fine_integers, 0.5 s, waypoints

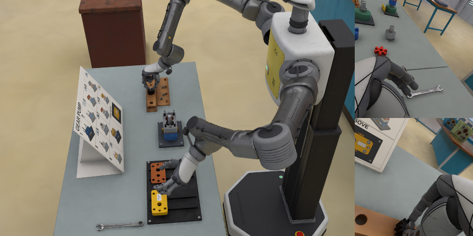R 632 -281 58, 7 -2 -100, 97 -25 7, 6, tips 16 35 134, 17 66 136, 7 47 80, -11 43 72. L 596 382 157, 76 -27 -59, -18 -96 21, 67, tips 12 -9 134, 26 -93 136, 6 -92 135, -11 -44 71. Base. Camera 555 1336 1279, -2 -75 -66, -100 6 -3
63152,-28058,5816,24397,18912,656,573,1594,3473,13426,1659,6623,13565,717,4711,7978,-1070,4344,7177,59626,38203,15727,25785,-1092,12533,6739,1176,-891,13394,2579,-9251,13575,646,-9248,13501,-1073,-4381,7115,0,0,0

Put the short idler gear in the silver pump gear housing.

63161,-28084,5796,24400,18913,659,0,1701,4451,13178,1853,5411,13243,716,4711,7678,-1069,4343,6918,59636,38207,15721,25782,-1091,12532,6851,1145,-859,13384,2574,-9200,13524,647,-9231,13499,-1075,-4380,7123,-2,0,-1
